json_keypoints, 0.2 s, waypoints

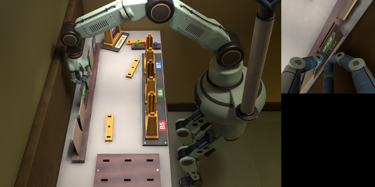R 605 55 168, 0 0 -100, 100 0 0, 1, tips 0 -11 147, 7 5 146, -6 4 147. Base. Camera 336 952 1095, 0 -66 -75, -100 0 -1
{"arm": {"points": [604.0, 55.6, 287.7, 594.0, 55.4, 167.7, 615.2, 55.5, 167.8], "thumb": [0.0, -10.6, 147.2], "index": [6.6, 4.6, 146.3], "middle": [-5.7, 4.3, 146.8]}, "base": [0.0, 0.0, 0.000]}

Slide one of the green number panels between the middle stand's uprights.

{"arm": {"points": [540.2, 42.8, 373.0, 529.7, 42.6, 253.1, 549.7, 42.7, 253.0], "thumb": [0.0, -4.2, 144.4], "index": [0.2, 0.6, 142.3], "middle": [1.3, -0.7, 142.6]}, "base": [-0.5, 0.1, 0.000]}
